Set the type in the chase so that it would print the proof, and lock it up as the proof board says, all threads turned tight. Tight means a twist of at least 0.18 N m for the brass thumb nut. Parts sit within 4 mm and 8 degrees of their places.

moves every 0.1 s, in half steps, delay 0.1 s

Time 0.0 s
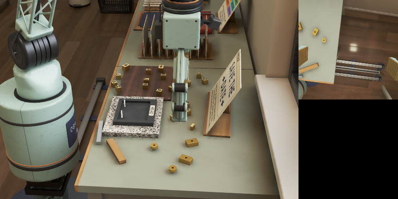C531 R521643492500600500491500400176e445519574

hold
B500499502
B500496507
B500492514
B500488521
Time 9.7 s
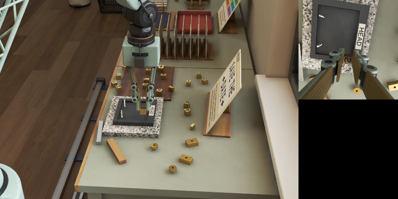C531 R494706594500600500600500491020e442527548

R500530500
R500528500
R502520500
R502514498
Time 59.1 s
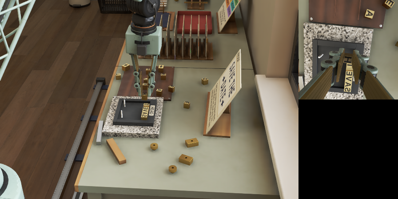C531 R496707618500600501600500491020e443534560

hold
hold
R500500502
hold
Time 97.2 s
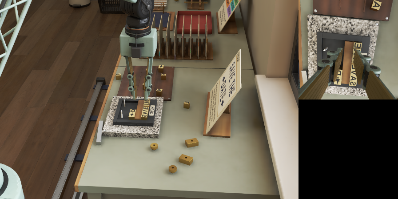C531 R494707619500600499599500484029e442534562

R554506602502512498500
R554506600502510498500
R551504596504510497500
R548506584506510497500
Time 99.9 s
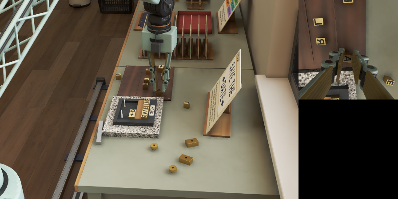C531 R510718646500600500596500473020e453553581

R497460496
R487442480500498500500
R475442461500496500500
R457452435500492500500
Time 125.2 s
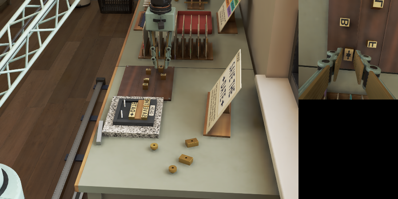C531 R512718697500600500401500514029e453583608

R500500500500500500483
hold
hold
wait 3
R500478498
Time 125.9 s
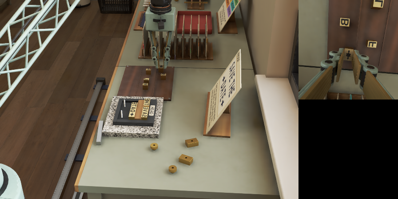C531 R512718697500600500401500514020e453583608

R497460492
R488456469
R480472442
R469482409498498502500
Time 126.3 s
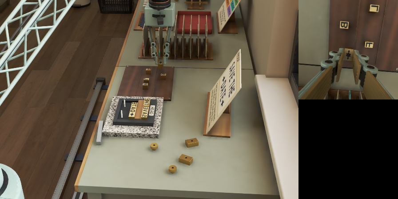C531 R511711693501600500401501514020e451573602

R461486388498496502500
R457490379
R457488377
R459490378494498503500
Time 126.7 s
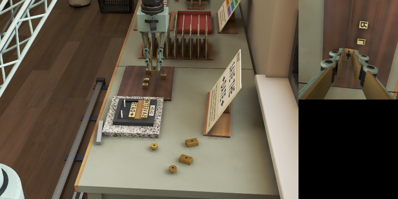C531 R502709669502600503401501513020e445553586

R459492378
R457492379494498503500
R457492379494496503500
R459492380
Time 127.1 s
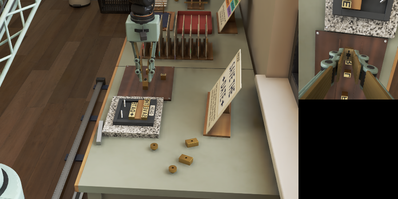C531 R492707639502600503401502510020e439538571

R463492390
R470494415495498505500
R483496446
R493500475
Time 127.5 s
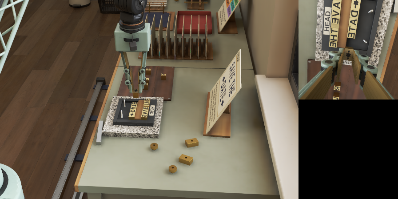C531 R486706621501600502400501509020e436530560

R497498494
R500500502496500501500
hold
hold
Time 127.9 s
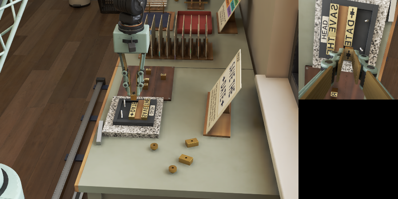C531 R485706619500600500400500509020e436531561

hold
hold
R502512500
R502526500
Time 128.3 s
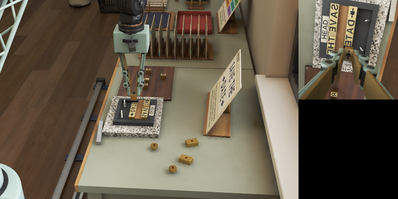C531 R485706619500600500400500509020e437531562

R500530500
R498524500
R500516500
R502512500
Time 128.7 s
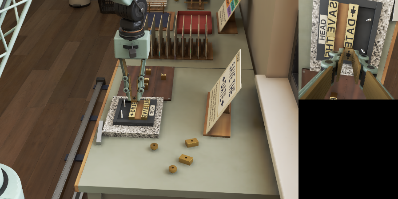C531 R485712619500600500400500509020e439534564

R504506497
R506504497
hold
hold
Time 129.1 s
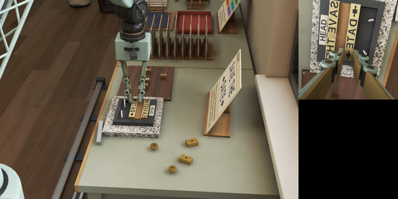C531 R486713619500600500400500509020e440535565

hold
R500500500500500498510
R502500500500500500508
R502500500500500500500
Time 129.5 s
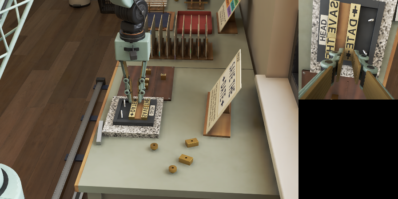C531 R486713619500600500400500509026e440534565

hold
hold
hold
hold
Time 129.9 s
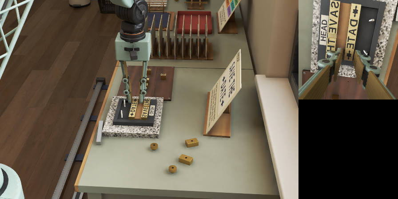C531 R486713619500600500400500509029e440534565

hold
R500480500
R499464496500496500520
R498466482500484500500
R498482468500468500540
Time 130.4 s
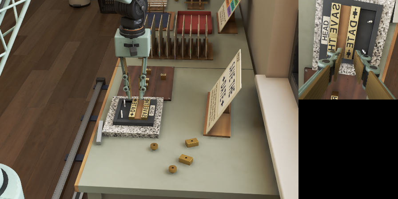C531 R486708617500600500400500504029e437531561

R497492446500450500540
R494496430500436500540
R487500423498428500540
R482504428498426500540
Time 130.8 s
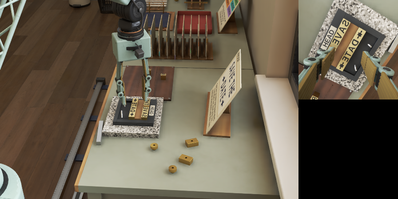C531 R484707601501600501412501453089e436527553

R473508433498424500540
R463512436496424501540
R450516444496422501534
R439518452496422501500
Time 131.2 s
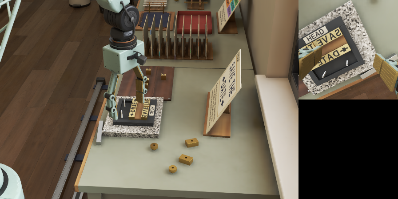C531 R477709590501600501446501416139e434523547

R434522459496426501500
R434520463498432500500
R450516473498448502500
R465510483498464502500
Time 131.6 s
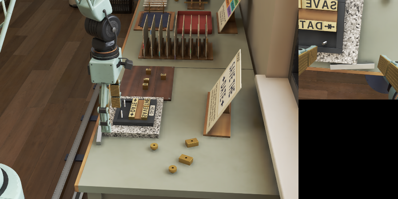C531 R464713582502600501494501400144e429521546

R483506490496482503500
hold
hold
hold
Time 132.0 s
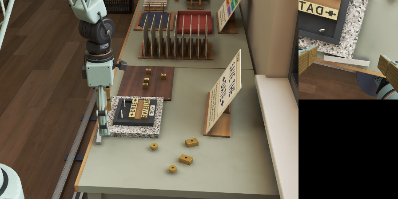C531 R462714580501600500502500400144e429521546

R488508500500500502500
R474518500
R464528501
R460532499
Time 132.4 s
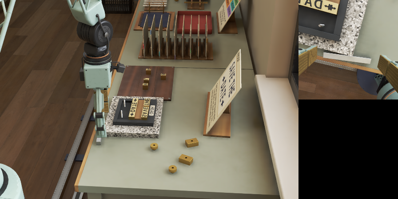C531 R456719580500600500502500400144e429523550

R472530500
R488524500
R498516500
R500508500
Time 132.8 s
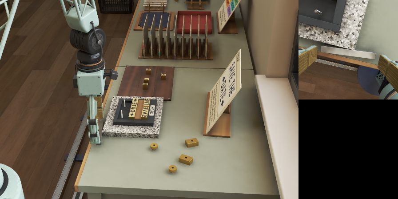C531 R453723580500600500502500400144e431525555

hold
hold
hold
R500500500500500500477
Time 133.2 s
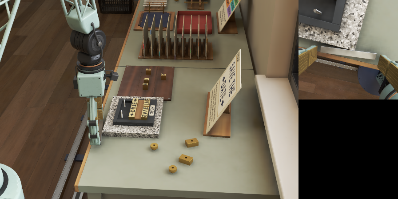C531 R453723580500600500502500400144e431526555

hold
hold
hold
hold
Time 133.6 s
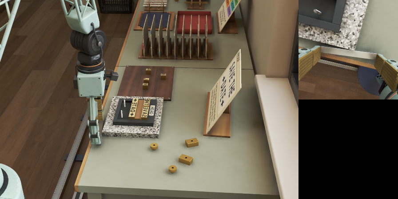C531 R453723580500600500502500400130e431526555

hold
R500480502
R503456504
R517434518500502500500
R535428538500506500500
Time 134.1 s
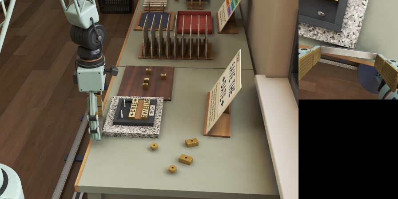C531 R454715582500600500501500400130e426521549

R557440561500508500500
R573462579500508500500
R578488586502510500500
R574502581504510497500
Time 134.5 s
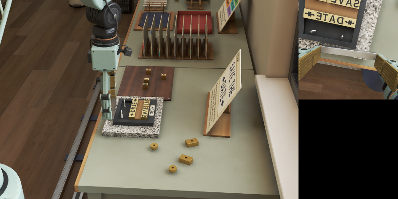C531 R470706600498600498494498400130e428522550

R557508561503506495500
R537508537503504495500
R519504518
hold
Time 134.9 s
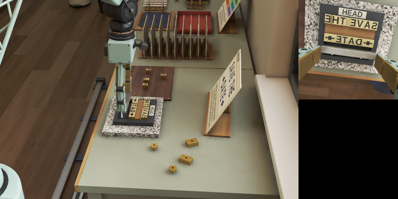C531 R477708607499600499491499400130e433527556

hold
hold
R498516500506500499500
R498530500510500499500
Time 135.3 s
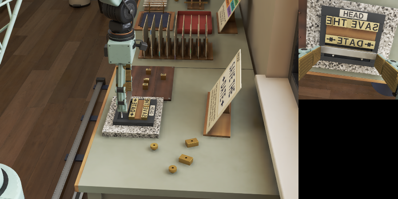C531 R477709607500600501491501400130e433527556

R500530498510500499500
R502518498506500499500
R500510498
R498506500502500500500
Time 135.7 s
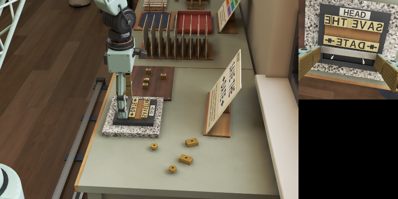C531 R477714606501600507491507401130e436528556

R500502498
R499500496500500500500
R500502498494500501500
R500506502490500501500
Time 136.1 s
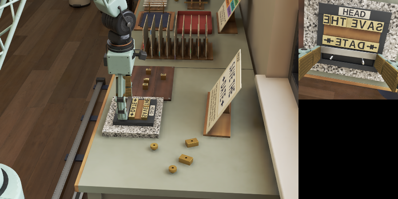C531 R477715606501600506491506401130e436529557

R500510502490500501500
R502508502494500499500
R504504501
R506502499
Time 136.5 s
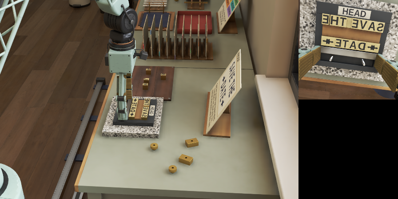C531 R478717607500600500491500400130e437531561

hold
R502498500
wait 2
R500500500500500500510
R500500500500500500508
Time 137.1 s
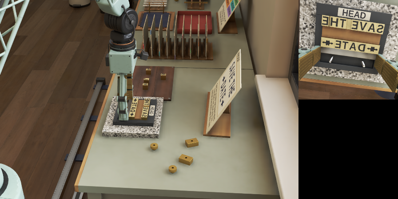C531 R478717607500600500491500400130e438531561

hold
hold
hold
hold
R502480500
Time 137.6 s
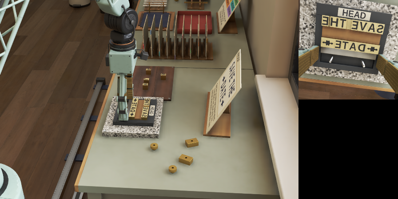C531 R478717607500600500491500400138e438531561

R506462497500502500493
R520464483500512500500
R538484467500522500477
R563496445500536502500
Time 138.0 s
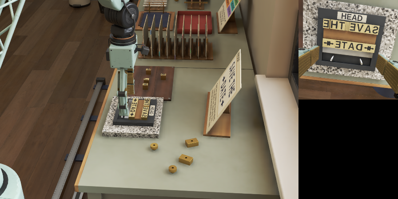C531 R482711603500600500483500402121e437528555

R583498428500548500478
R596502418498554500500
R596502418498556498477
R598502418498556498500
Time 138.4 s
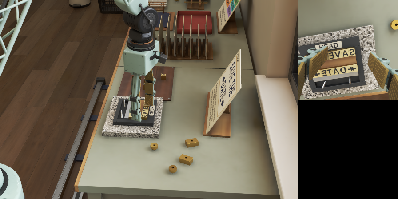C531 R499710589499600501451500413096e448529545

R596502416498556498478
R598502418497556496500
R596500418495556497480
R590500423495552497500
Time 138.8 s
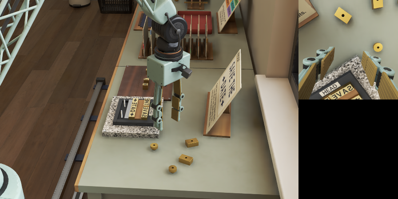C531 R520711571499600502419500441065e460532534

R583502430495546497489
R561502447497536496500
R540502466497524496500
R518500485
